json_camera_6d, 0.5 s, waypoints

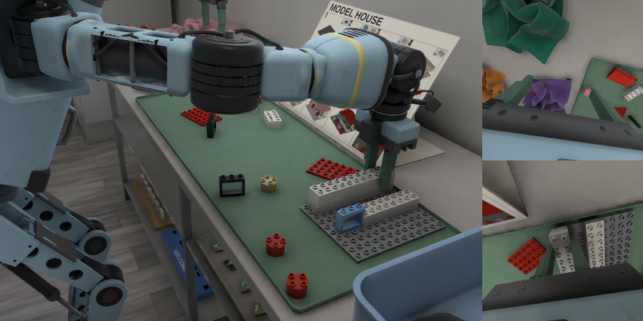R 256 23 853, 0 86 51, 45 45 -77, 30. L -84 -411 1385, 0 87 49, 44 44 -78, 110. Base. Camera 490, 0 -87 -50
{"right": {"position": [0.256, 0.023, 0.853], "rotation": [0.892, -0.231, 0.389, 0.453, 0.450, -0.770], "gripper": 0.030}, "left": {"position": [-0.084, -0.411, 1.385], "rotation": [0.898, -0.219, 0.382, 0.440, 0.444, -0.781], "gripper": 0.110}, "base": [0.000, 0.000, 0.000]}

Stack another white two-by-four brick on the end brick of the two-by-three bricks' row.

{"right": {"position": [0.256, 0.025, 0.854], "rotation": [0.892, -0.223, 0.393, 0.452, 0.453, -0.768], "gripper": 0.046}, "left": {"position": [-0.082, -0.412, 1.385], "rotation": [0.898, -0.219, 0.382, 0.440, 0.444, -0.780], "gripper": 0.110}, "base": [0.000, 0.000, 0.000]}
